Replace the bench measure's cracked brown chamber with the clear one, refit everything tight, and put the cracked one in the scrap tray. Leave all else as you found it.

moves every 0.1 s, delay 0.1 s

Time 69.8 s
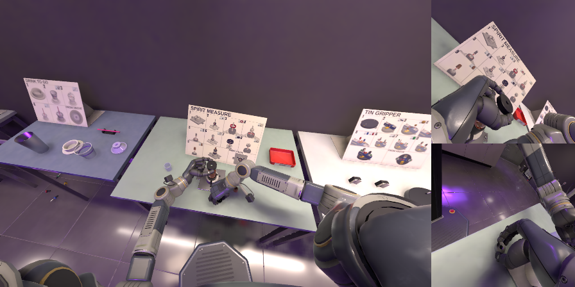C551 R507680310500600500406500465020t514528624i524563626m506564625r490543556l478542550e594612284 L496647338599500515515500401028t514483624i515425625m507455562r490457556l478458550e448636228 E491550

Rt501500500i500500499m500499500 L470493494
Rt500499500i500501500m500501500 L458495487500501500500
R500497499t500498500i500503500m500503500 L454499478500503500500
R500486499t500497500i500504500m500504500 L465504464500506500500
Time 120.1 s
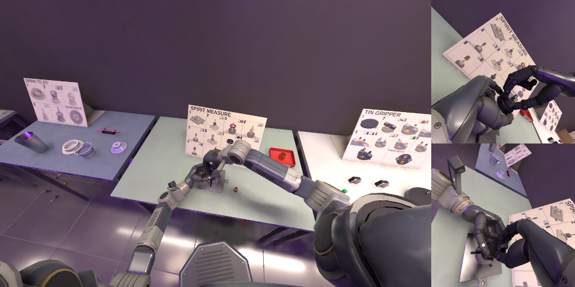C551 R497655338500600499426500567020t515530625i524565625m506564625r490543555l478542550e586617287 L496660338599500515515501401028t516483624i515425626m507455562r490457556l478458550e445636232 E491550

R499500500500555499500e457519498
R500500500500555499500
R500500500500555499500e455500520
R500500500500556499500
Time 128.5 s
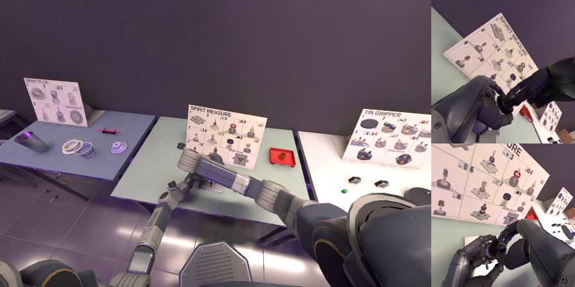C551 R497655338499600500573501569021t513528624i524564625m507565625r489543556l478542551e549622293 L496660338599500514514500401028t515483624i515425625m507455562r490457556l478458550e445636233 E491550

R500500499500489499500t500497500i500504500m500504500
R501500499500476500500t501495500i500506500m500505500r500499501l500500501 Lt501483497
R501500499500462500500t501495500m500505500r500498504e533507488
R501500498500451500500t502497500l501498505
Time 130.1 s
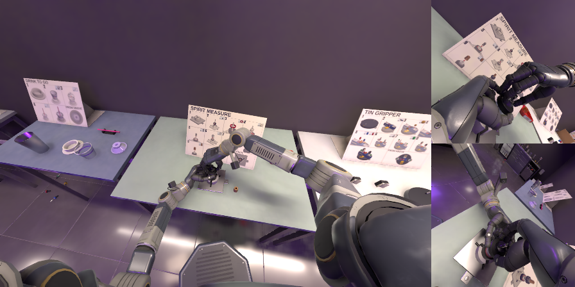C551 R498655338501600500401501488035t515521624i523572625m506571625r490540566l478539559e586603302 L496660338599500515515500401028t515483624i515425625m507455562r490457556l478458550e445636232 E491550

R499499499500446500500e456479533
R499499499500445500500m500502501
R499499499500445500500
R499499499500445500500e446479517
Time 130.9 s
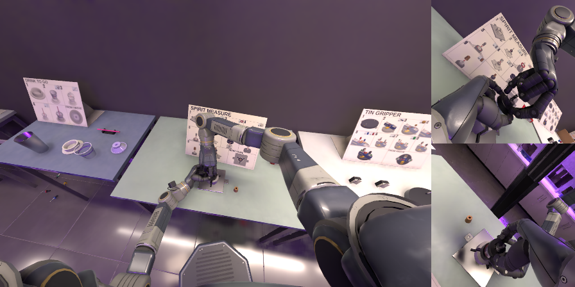C551 R497654338499600500521500402036t515521624i523572625m506573626r490540566l478539559e547587320 L497660338599500515515500401028t515483624i515425625m507455562r490457556l478458550e445636232 E491550

R501499499500473499500
R501500499500488499500
R501500500500497500500
R501500499
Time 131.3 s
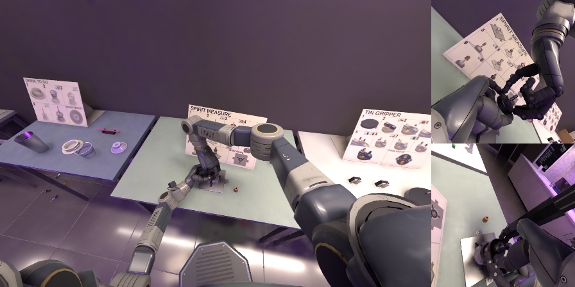C551 R497654338500600500559500419035t515521624i523572625m506572625r490540566l478539559e540584320 L497660338599500515515500401028t515483624i515425625m507455562r490457556l478458550e445636232 E491550

hold
Rt500505500i500496500m500496500 Lt500489498i501511498
R500500499501501500500 L499499499t500498500i500502500
Rt500505500i500496500m500496500 L498499499t500501500i500499500
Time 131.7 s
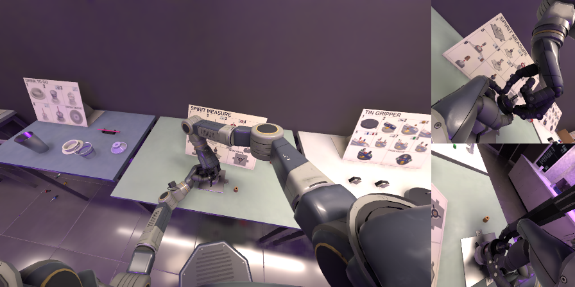C551 R497654338500600500559500419031t515524624i523570625m506570625r490540566l478539559e540584320 L496660338599500515515500401028t515483624i515425625m507455562r490457556l478458550e445636232 E491550

R501500498t500504500i500496500m500496500 L498498499t500502500i500498500
R501500498t500504500i500496500m500496500 L496498498t500503500i500497500
R501500499500499500500t500499500i500496500m500496500 L490498497t500506500i500494500m500501502r500501501l500501501
Ri500501500m500496500 L484499496500499500500t500513500i500486500m500501506r500501502l501503503
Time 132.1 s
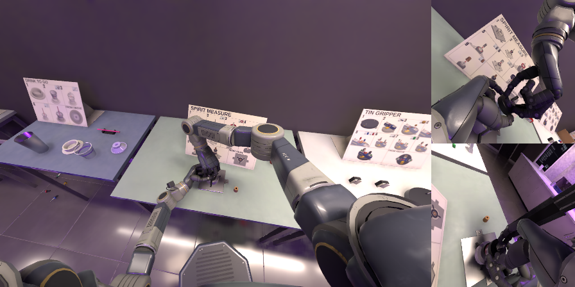C551 R497654338500600500559500419023t515527625i523565625m506565625r490540566l478539559e540584320 L495660338599500515515500401033t515486624i515422626m507455562r490457556l478458550e446636232 E491550

Rt501507498i500498499m500498499 L480499495t500511500r500502506l500501504
R500500499500504500500t501516496i499495498m500497498r500500497l501501498 L481498494500496500500m500500506r500501504l500501503
R500500499500515500500t501517496i499494499m500496498 L486496491500490500500t500502500m500500506r500501507l500501505
R500499498500527500500t501513497r500500497l501501497e512503500 L493494489500485500500
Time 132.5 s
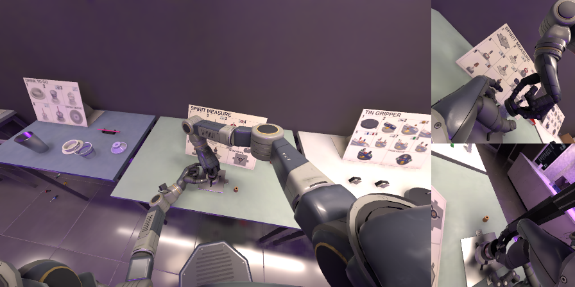C551 R498655338500600500555500417021t515529624i524565625m506565625r490540564l479539558e540584320 L487659336598500520520500402051t515498624i515409626m507456570r490459561l478460555e449636228 E491550

R501499498500540501500m500494498r500500497 L499493488501483500500m500500503r500501503l501500504e532493472
R501500499500549501500t502513497i499493498m500493498l500500498 L502494489501484500500r500500501e531491476
R501500499500552500500t503515496i499492498m499492497r500500497l500500498 L503495492500487500500r500500501e526491482
R501500499500552500500t503517495m499491497l500500498 L502496494500490499500e518493488
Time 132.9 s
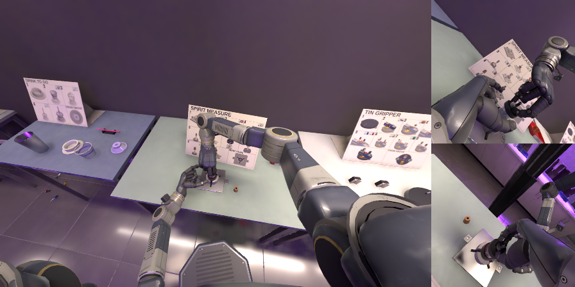C551 R497654338500600500495500400020t514529624i524564625m507565625r490540561l479540555e550587320 L485657332590500543543501410051t515498624i515409626m507456574r490460565l479461559e462633217 E491550

R500500499500552500500r500501497l500501498
R500500499500553500500t504518495r500501497l500501498 L500499498500499500500
R500500499500553501500l500501498e548520474
R500500499500552501500
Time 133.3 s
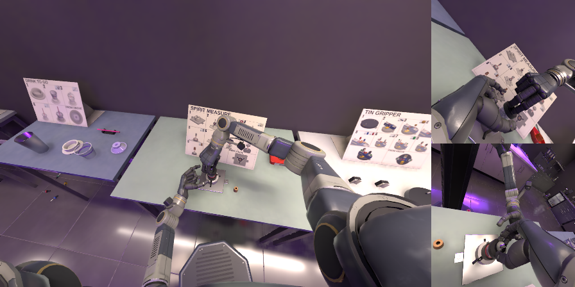C551 R497655338501600500424501435020t515529624i524564625m506564625r490541558l478541552e571596313 L485656332587500549549500413051t515498624i515409626m507456574r490460566l479461559e467631213 E491550

R500500498500551500500i499492497r500501499l500501499
R500500498500549500500e528513472
R500500499500547500500
R499500499500546500500t503517495r500501499
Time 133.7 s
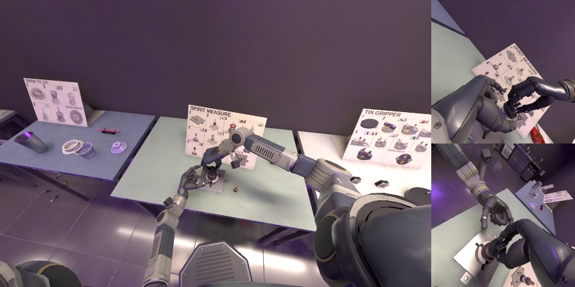C551 R497655338501600500400501505020t515530624i524564625m506564625r490542557l478542551e587603301 L485656332587500549549500413051t515498624i515409626m507456574r490460566l479461559e466631213 E491550

R499500498500546500500
R499500498500546500500
R499500499500547500500
R499499500500550500500
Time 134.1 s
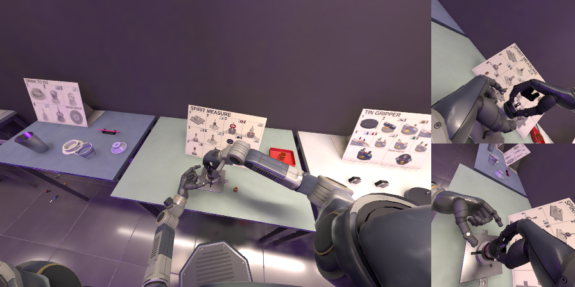C551 R497655338500600499426500568020t514530624i524564625m506564625r490543556l478542551e589612291 L485656332587500549549500413051t515498624i515409626m507456574r490460566l479461559e466631213 E491550

R500499500500546499500
R500500499500536499500
R501500499501522499500e482506503
R501500499500509499500t508517495i498492498m500490496
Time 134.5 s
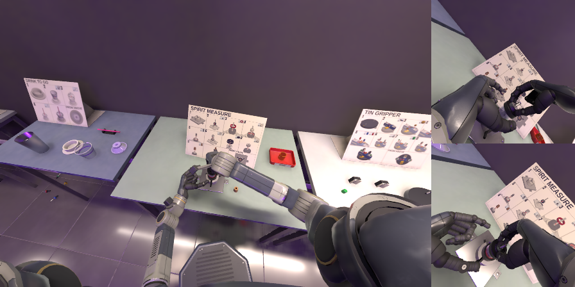C551 R497654338499600500478500597020t511530624i524564625m506566626r490543556l478542551e576623284 L485656332587500549549500413051t515498624i515409626m507456574r490460566l479461559e467631213 E491550

R501500499500503499500
R501500499500501499500t510517495
Rt510516495
Rt504508498i499496499m499495498 Lt500495500i500504500
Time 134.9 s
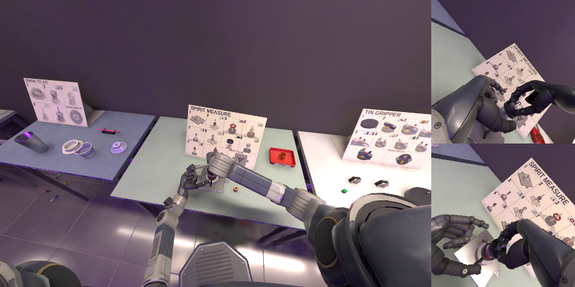C551 R497654338500600500482500598020t512530624i524564625m507565626r490543556l478542551e574623286 L485656332587500549549500413051t515498624i515409626m507456574r490460566l479461559e466631213 E491550

R500500499500500500500t499500500i500500499m500501500
Rt498499500i500501500m500503501 Li500504500
Rt499498500i500503500m500504500 Lt500496500i500504500
R500489499500489500500t500497500i500504500m500504500 L501500499t500496500i500504500
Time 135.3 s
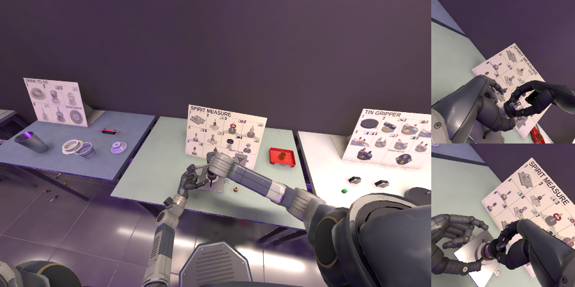C551 R497654338500600500482500598024t511528624i525566625m506567626r490543556l478542551e574623286 L485656332587500549549500413044t515494624i515413626m507456574r490460566l479461559e467631213 E491550

R500474499500471500500t501491500i500508500m500508500r500499502l500499502 L502500500500499500500t500496500i500504500
R507470495500457500500t503492500m500506500r500499504e536475511 L506499501500496500500t500496500i500504500
R519477489500451500500t503495500i499504500r500497505l501498505e547470503 L512499501500493500500t500496500i500504500
R532487483500450500500r500499506l501499503 L517499503501490500500i500505500
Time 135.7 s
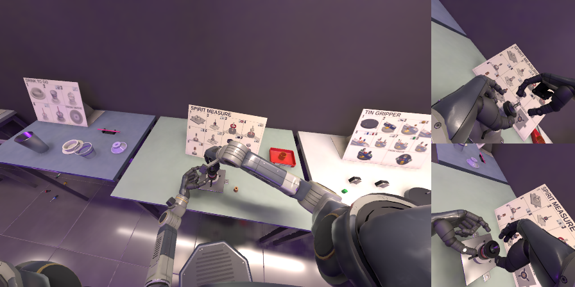C551 R500645337501600499438501579039t513520624i524574625m506574626r490541559l478541553e583617289 L487656332585500552552500415036t515488624i515418626m507456574r490460566l479461559e468630213 E491550

R542497478500453500500t501500500 L520500505501487500500t500497500i500505500
R546508476500460501500t501500500r500501503l501499503 L518500507500488500500t500497500i500505500
R545520477499468501500r500500502 L514500507500490500500t500496500i500506500
R536533481499473500500r500500502 L508500505500493500500t500496500i500506500
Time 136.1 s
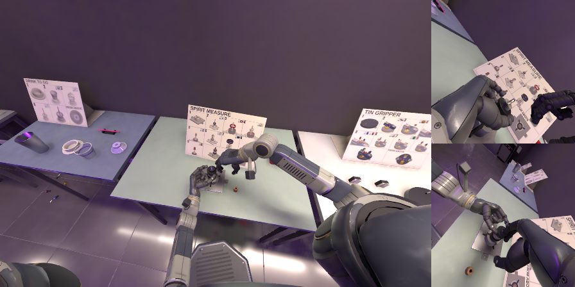C551 R517646329500600501403500525040t514519624i524574625m506575626r490541564l479539557e602606281 L494656336575500566566501425029t515485624i515424626m507456574r490460566l479461559e479626214 E491550

R524545486499475500500l500500502 Lt500496500i500506500
R513548491499478500500 L499500499500499500500t500496500i500506500
R505541495500483499500 Lt500496500i500506500
R502527497500489499500 Lt500495500i500506500
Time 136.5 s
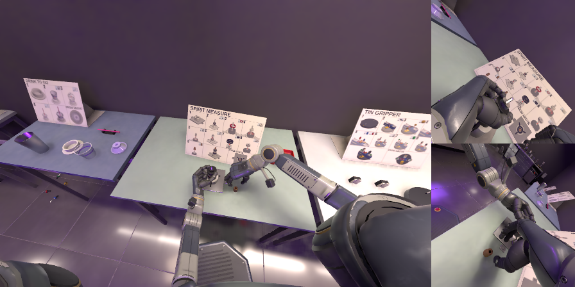C551 R527665324500600500400500490040t515519624i524574625m506575626r490541566l479539559e605608273 L496657337572500570570501428021t515480625i515431626m507456574r490460566l479461559e485623216 E491550

R501511498500495500500 Lt500493499i501509498
L500500499t501479494i503522492m500500498r500500497l500500498
Lt503468488i506532485m500500497
L500501499t504460482i508538478m500500497r500500497l501500497
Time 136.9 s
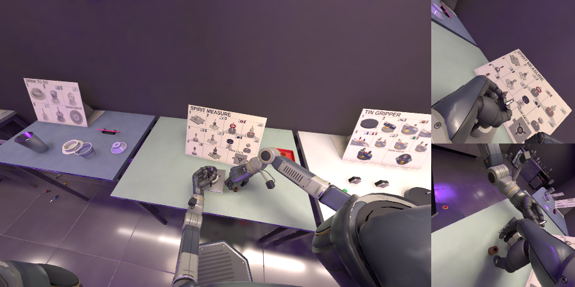C551 R527670323500600500401500483040t515519624i524574625m506575626r490541566l479539560e603610274 L496656337572500570570501428013t516474624i515437625m507456573r490460565l479461558e486623216 E491550

L500501500t504457479i509541475m500500497r500500497
L500501500500503500500t504457478i509542473m500500497r500500497l501499498
L499501500500510500500m500500497r500500497l500500498
L498501500500517499500m500500497r500500497l500500498
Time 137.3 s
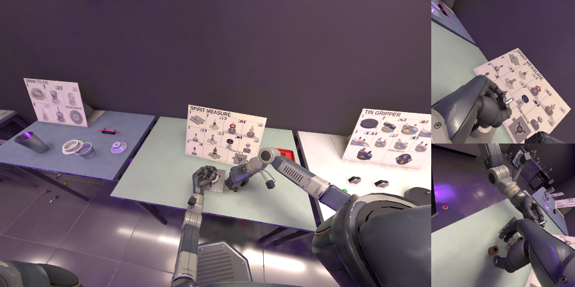C551 R527670323500600500401500483040t515519624i524574625m506575626r490541566l479539560e603610275 L496657338574500567567501426010t517472623i516437624m507456569r490460561l479460555e484624216 E491550

L497501502500522499500
L498501503499526500500m500500497r500499497l500499498
L499500503499527501500
L499500503500527500500t504457477m500500497l500499498
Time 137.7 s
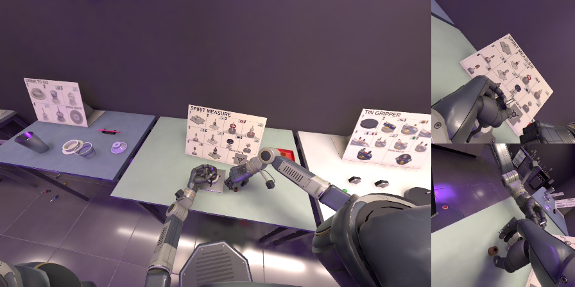C550 R527670323500600500401500483040t515519624i524574625m506575626r490541566l479539560e603610275 L496657338592500539539500408011t516473624i516438624m507456565r490459558l479460553e462633220 E491550

L500501503500527500500
L500501502500527500500i508541475m500499498r499499499l500499499
L500501502500528501500
L500501502500528501500
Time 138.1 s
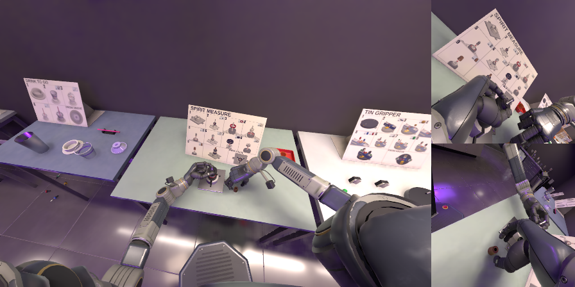C551 R528670323500600500401500483040t515519624i524574625m506575626r490541566l479539560e603610274 L496657338600499501501501400011t517473624i516438623m507455563r490458556l478459551e439635236 E491550

L501501502500528501500r500498499
L501501501500525500500
L501500500500521500500
L501500499500515501500t504456476i508540477
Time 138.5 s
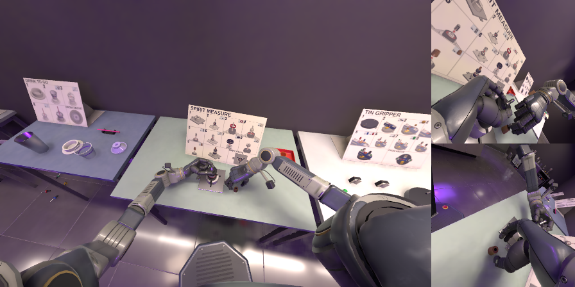C551 R528670323500600500401500483040t515519624i524574625m506575626r490541566l479539560e603610274 L496657339594499466466501406012t517474624i516439623m507455562r490457556l478458551e428628261 E491550

L500500498500508501500
R499499499
hold
hold
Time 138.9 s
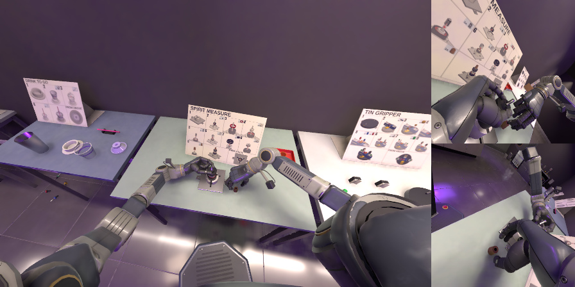C551 R527670323500600500401500483040t515519624i524574625m506575626r490541566l479539560e603610274 L496657339591500459459501409012t517474624i516439623m507455562r490457556l478458551e428624269 E491550

R499507499t500505500i500496500m500495500 Lt502475491i504521491
R499515499 L499500497500502500500t500501500i500501500
R499519499t500505500i500496500m500495500 L499499497t500501500i499498500
R500518499t500504500i500496500m500494500e496503502 L498497499t499501499i498497500
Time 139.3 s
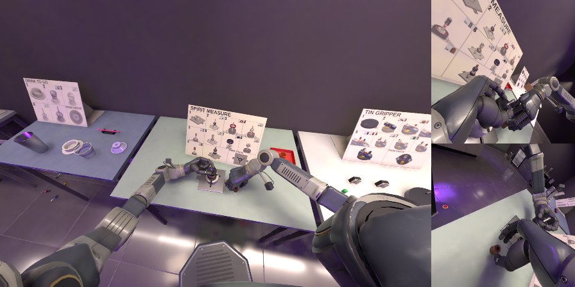C551 R527674323500600500401500483032t515523624i523571625m506570626r490541566l479539560e602611274 L496657339591500458458500409015t518477624i518439623m507455562r490457556l478458551e428624269 E491550

R500513499t500504500i500496500m500495500 L494498501500500500500t499502499i499496500
R500508499t500504500i500496500m500494500 L487498503500496500500t499509500i499491501m500501503r500501502l500501501
R499504499t500504500i500496500m500494500 L480498504500493500500t498515500i498479502m500501506r500504504l500500503
Rt500504500i500496500m500494500 L476498504500491500500i499482502m499500507r500501505l500501503
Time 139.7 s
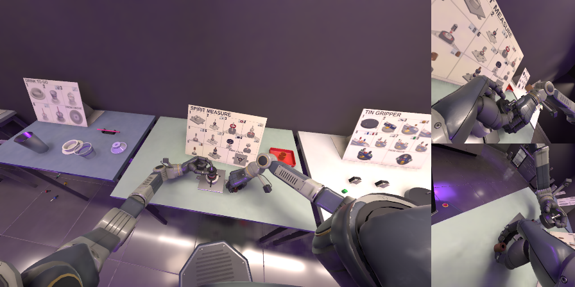C551 R527680323500600500401500483020t515529624i524565625m506562626r490541566l479539560e601612274 L491656340593500463463500407030t516485624i515426625m507456565r490458558l478459552e426624267 E491550

Rt500504500i500496500m500494500 L478499500500488500500t499506501i500491501m499500506r500501503l501502505
Rt500499500i500496500m500499499 L483500496500486500500m500500505r500499504l501502504
Rt500499500i500496500m500500499 L487501493500486500500t500499500m500501504l500500503e501513465
Ri500496500 L490500491500486499500t500499500i500499500r500499503l500500502e506512464
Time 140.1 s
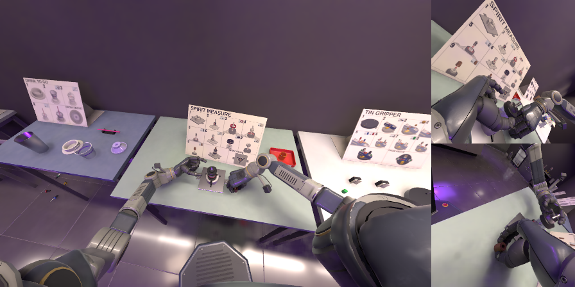C551 R527680323500600500401500483017t515529625i524561625m506560626r490541566l479539560e601612274 L484656341598500479479500402041t515492625i515416625m506456572r490459562l479461557e425628257 E491550

Rt500503500i500501500m500499500 L491499490500486499500r500500502l500500502
R500497499t501510498i499498499m500496499r500500499l500500499 L492499492500487500500m500500501
R500484499t501514496i499496498m500494498r500500497l500500497 L495499495r500501501
R500469499t501511497m500495498l501500497 L499499498500498500500r500501501
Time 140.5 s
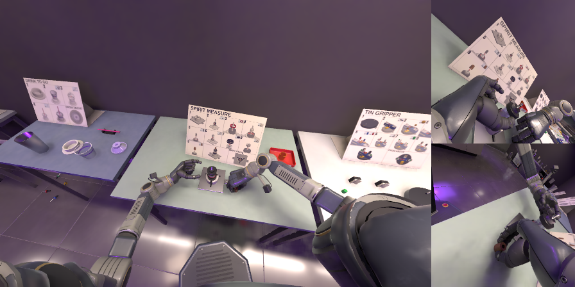C551 R527678323500600500401500483014t515531625i523561625m506559625r490541565l479539559e601612274 L480657339600500499499500400040t515491625i515416625m506457574r490459565l478461559e430633241 E491550

R499455500t501511497i499494498m499494497r500500497l501501497 L500499499l501500500
R496445501500501500500t501513496i499493498m499493497r500500497l501501497e511481512
R491442502500502500500t501514496i499492498e508479519
R484445505499503500500t501516494i499491497m500492496r500500497l500500498e502481524
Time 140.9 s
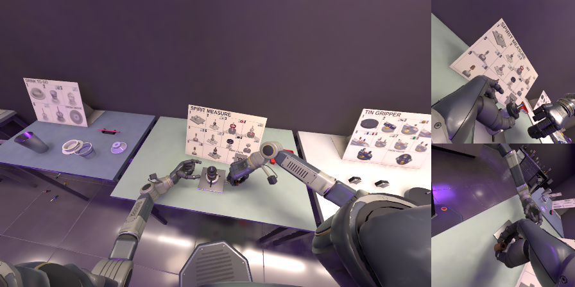C551 R526657324500600500401500484013t515531624i524560625m506559625r490541561l479540555e605606276 L480656338600500499499500400040t515491625i515416625m506457574r490460566l479461559e432634239 E491550

R472456512499506500500t501518494m500491496l500500498e492484533
R460468518500509500500i498490497r500501497l500500498
R452484523500512500500l500501498
R450497524500513500500r499501498
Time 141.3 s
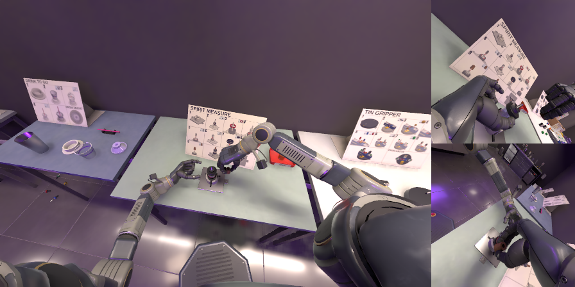C551 R513640331500600500400500495012t515532624i524560625m506558625r491541558l479540552e602599290 L480656338600500499499500400040t515491625i515416625m506457574r490460566l479461559e431634240 E491550

R460508518500511500500
R473513512501509501500e481503513
R487510505501506501500i498491496r500501499l500501499
hold
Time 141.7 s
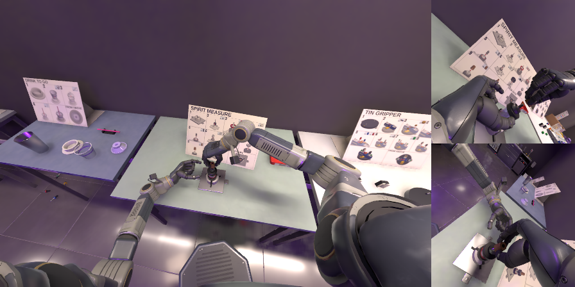C551 R497644338501600499401501510012t515532624i524560625m506558625r490542557l479541551e591599301 L480657338600500499499500400040t515491625i515416625m506457574r490460566l479461559e432634239 E491550

R500500499
hold
R500501500501500500500
R500503500503500500500
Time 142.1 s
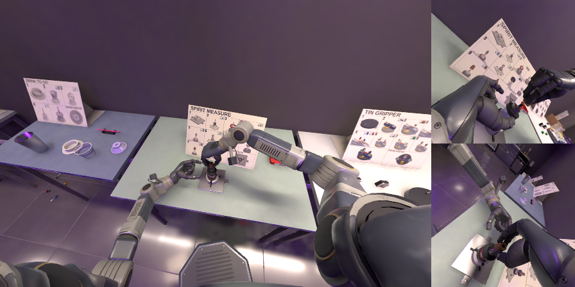C551 R497644338500600499401500511012t515532624i523560625m506558625r490542556l478542551e590600301 L480656338600500499499500400040t515491625i515416625m506457574r490460566l479461559e432634239 E491550

R500505499504500500500
R501507498503500499500
R501507498
R500509499
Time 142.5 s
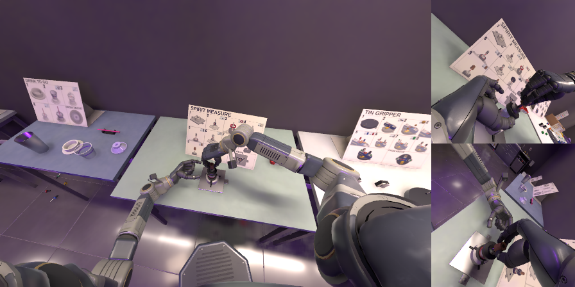C551 R497647338501600504401501512012t515532624i523560625m506558625r490542556l478542551e591601300 L480656338600500499499500400040t515491625i515416625m506457574r490460566l479461559e432634239 E491550

R500512499
R500509499
R500505499
R500503499
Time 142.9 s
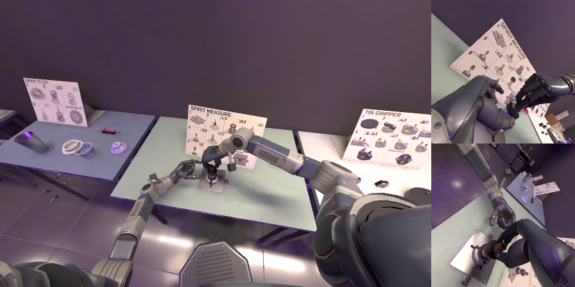C551 R497651338501600504401501512012t515531624i523560625m506558625r490542556l478542551e590603299 L480657338600500499499500400040t515491625i515416625m506457574r490460566l479461559e432634239 E491550

R500504499
hold
R500503500500500500500
R500500500
R500498499
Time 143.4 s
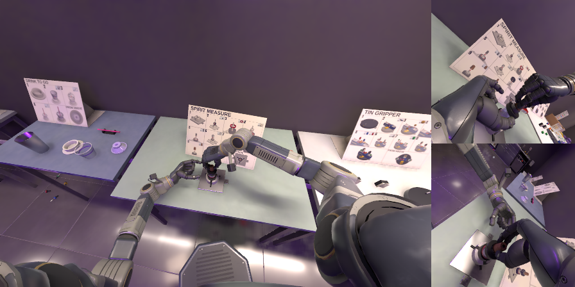C550 R497651339501600504401500512012t515531624i523559625m506558625r490542556l478542551e590603299 L480657339600500499499500400040t515491625i515416625m506457574r490460566l479461559e432634240 E491550

R500498499
hold
hold
hold
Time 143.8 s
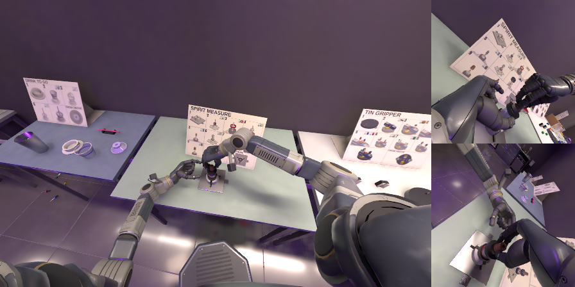C551 R497651338501600504401500512013t515531624i523559625m506558625r490542556l478542551e590603298 L480657338600500499499500400040t515491625i515416625m506457574r490460566l479461559e432634239 E491550

hold
R500499499t500514496i499493498m500493497r500501500 L491498498
R500500499500499500500t500505499i500498499m500498499r500501500 L482497497501499500500
Rt500499500i500501500m500501500r500499500 L477496497501498500500
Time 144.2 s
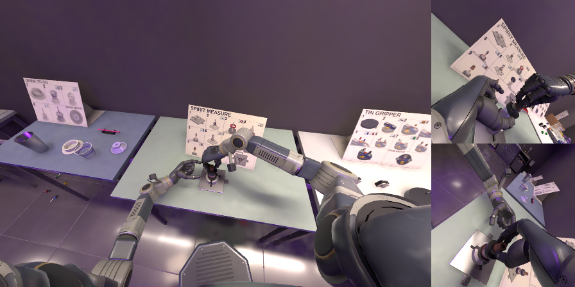C551 R497651338501600504401500512013t515531624i523560625m506558625r490543556l478542551e590603298 L479656338600500499499500400040t515491625i515416625m506457574r490460566l479461559e431634239 E491550

R500497499500501500500t500498500i500502500m500502500r500499500 L476496497500498500500
R500486498500501500500t500497500i500503500m500503500 L477496498
R502473498t500497500i500504500m500504500e504487507 L481496498500499500500
R511464496t500489500i500512500m500514500r500500503l500498503e512482505 L489497498
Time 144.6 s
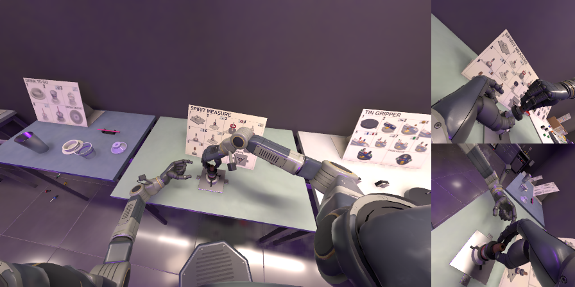C551 R497648338500600504401500512018t515528624i524562625m506561625r490542556l478542551e591602299 L469655338600500502502500400040t515491625i515416625m506457574r490460566l479461559e431634238 E491550

R523461493t500482500i500520501m500521500r500499504l500499503
R537469488i500517501m500518500r500499507l501498506
R547480485i500510500l501499503
R543489487r500499504l500500502
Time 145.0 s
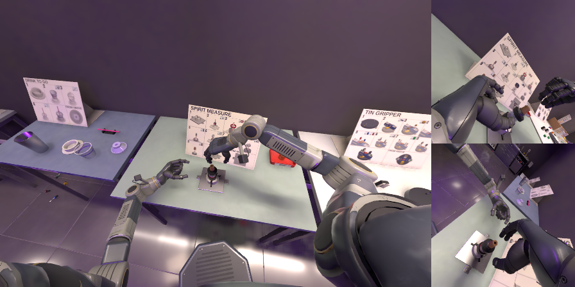C551 R507633336500600504401500512053t515512625i524581626m506581625r490541561l478540554e599596296 L466654337600500503503500400040t515491625i515416625m506457574r490460566l479461559e431634237 E491550

R532494490r500500502l500500502e519497477
R517498494m500501500r500500502 L499500499
hold
Rl500500502
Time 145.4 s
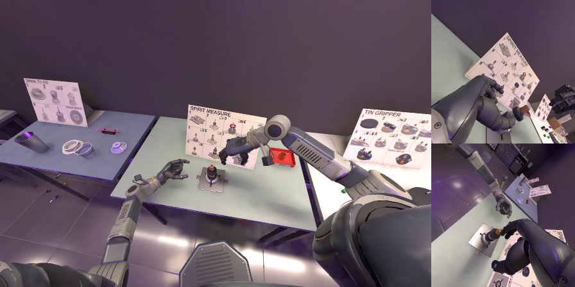C551 R521630332500600504401500512060t515509624i524584625m506584625r490541565l478539558e608596286 L466654338600500503503500400040t515491625i515416625m506457574r490460566l479461559e430634238 E491550

hold
hold
hold
hold
